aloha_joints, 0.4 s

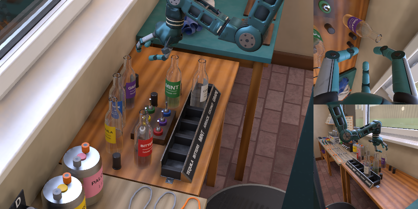R joints -3 9 104 7 -111 8, 520 37 236, 66 6 -75, 75 -11 65, 44, tips 0 -30 152, 27 16 152, -26 15 153. Torso joints 802. Base. Camera -208 1405 1174, 36 -71 -60, -88 -46 3
[-0.044, 0.154, 1.822, 0.129, -1.945, 0.140, 0.30, 0.000, -0.030, 0.152, 0.027, 0.016, 0.152, -0.026, 0.015, 0.153, 0.802, 0.000, 0.000, 0.000]

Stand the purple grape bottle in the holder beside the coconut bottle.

[-0.098, 0.194, 1.778, -0.079, -1.957, -0.120, 0.30, 0.000, -0.030, 0.152, 0.027, 0.015, 0.152, -0.027, 0.016, 0.153, 0.802, 0.000, 0.000, 0.000]
